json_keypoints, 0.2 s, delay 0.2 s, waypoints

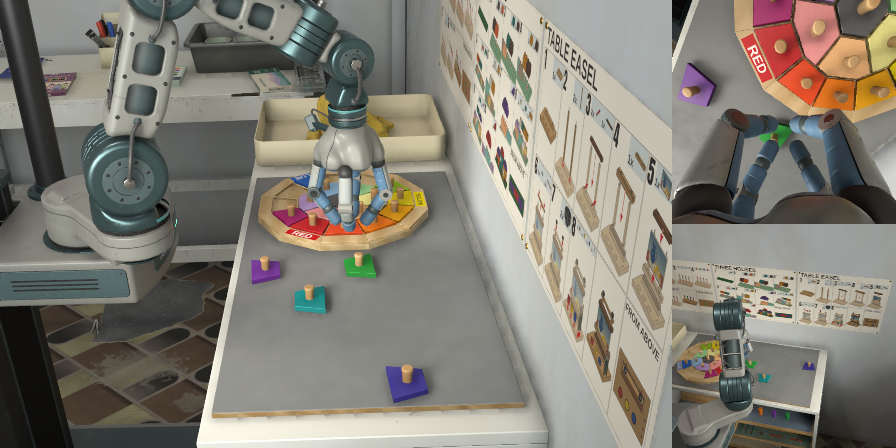R 489 -8 87, 1 0 -100, 99 -13 1, 28, tips 0 -24 158, 23 0 158, 0 24 158, -23 0 157. Base. Camera 490 -1137 655, -2 89 -46, 100 1 -3
{"arm": {"points": [488.6, -8.5, 206.5, 465.5, -5.4, 86.4, 513.3, -11.6, 86.7], "thumb": [0.0, -23.6, 157.7], "index": [23.4, 0.0, 157.5], "middle": [0.0, 23.7, 157.5], "ring": [-22.9, 0.0, 157.1]}, "base": [0.0, 0.0, 0.000]}

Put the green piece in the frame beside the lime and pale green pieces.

{"arm": {"points": [499.9, -51.3, 184.4, 476.8, -48.3, 64.3, 524.0, -54.3, 64.5], "thumb": [0.0, -23.5, 157.7], "index": [23.5, 0.0, 157.0], "middle": [0.0, 23.5, 157.2], "ring": [-23.2, 0.0, 157.3]}, "base": [0.5, 0.0, -0.001]}
